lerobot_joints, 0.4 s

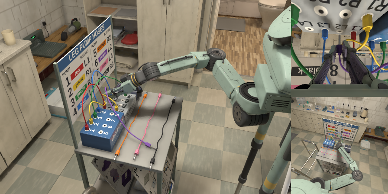R joints 71 98 -82 114 59 -54 53, 857 -85 120, 82 6 -57, -7 100 0, 15. Torso joints 598. Camera 479 859 858, 17 -78 -60, -98 -20 -1
{"j1.pos": 70.9, "j2.pos": 97.6, "j3.pos": -82.0, "j4.pos": 114.5, "j5.pos": 59.3, "j6.pos": -54.4, "j7.pos": 52.6, "grip.pos": 13, "t1.pos": 597.6}

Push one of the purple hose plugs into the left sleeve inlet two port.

{"j1.pos": 70.5, "j2.pos": 96.8, "j3.pos": -83.3, "j4.pos": 114.4, "j5.pos": 58.5, "j6.pos": -54.2, "j7.pos": 52.8, "grip.pos": 5, "t1.pos": 598.1}
